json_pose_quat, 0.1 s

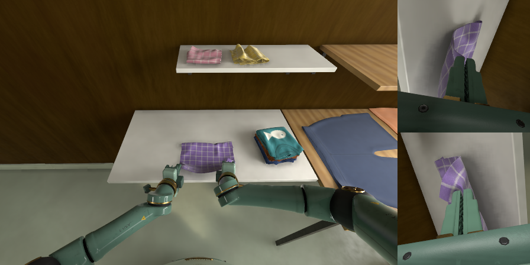R 471 -126 831, 77 -17 -62, -63 0 -78, 2. L 473 90 826, 87 -17 -47, 48 -1 88, 2. Base. Head 0 48. Camera 122 0 1444, 67 0 -74, 0 -100 0
{"right": {"position": [0.471, -0.126, 0.831], "rotation": [0.250, -0.610, 0.660, -0.359], "gripper": 0.002}, "left": {"position": [0.473, 0.090, 0.826], "rotation": [0.409, 0.639, 0.572, 0.311], "gripper": 0.002}, "base": [0.000, 0.000, 0.000], "head": [0.002, 0.836]}

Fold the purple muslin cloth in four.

{"right": {"position": [0.451, -0.125, 0.815], "rotation": [0.276, -0.595, 0.650, -0.383], "gripper": 0.000}, "left": {"position": [0.455, 0.090, 0.809], "rotation": [0.429, 0.627, 0.557, 0.334], "gripper": 0.004}}
